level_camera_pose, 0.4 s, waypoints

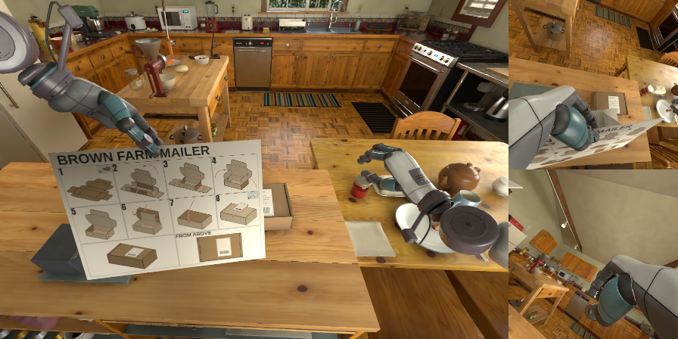R 324 401 468, -25 57 78, -17 -82 54, 18, tips 21 38 153, 30 77 155, 6 77 154. L -207 259 359, 69 62 -38, 12 -61 -78, 0, tips 21 -50 152, 29 -67 154, 5 -70 154. Base. Head 9 41. Camera 647, 0 66 75, 100 0 0
R581600367475557578483418554018t500500500i500500500m500500500 L448565340569562462512439422000t500500500i500500500m500500500 B500500500 E500500

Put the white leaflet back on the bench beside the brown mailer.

L469570335564561454502438421000t504474489i499518493m501509496
